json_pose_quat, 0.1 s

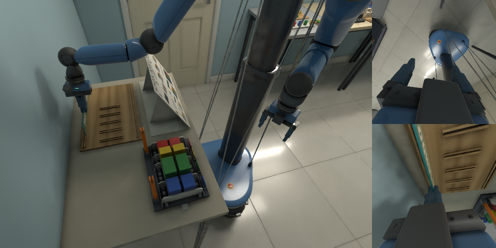R 578 -456 114, 20 19 -96, -83 55 -7, 2. L 152 221 153, 0 0 -100, 0 -100 0, 94. Base. Camera 766 290 762, -50 -42 -76, -67 74 3
{"right": {"position": [0.578, -0.456, 0.114], "rotation": [0.137, -0.473, 0.869, 0.037], "gripper": 0.002}, "left": {"position": [0.152, 0.221, 0.153], "rotation": [0.002, -1.000, 0.001, 0.000], "gripper": 0.094}, "base": [0.000, 0.000, 0.000]}

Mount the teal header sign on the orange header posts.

{"right": {"position": [0.580, -0.405, 0.141], "rotation": [0.133, -0.472, 0.870, 0.048], "gripper": 0.000}, "left": {"position": [0.151, 0.222, 0.153], "rotation": [0.001, -1.000, 0.001, -0.001]}}
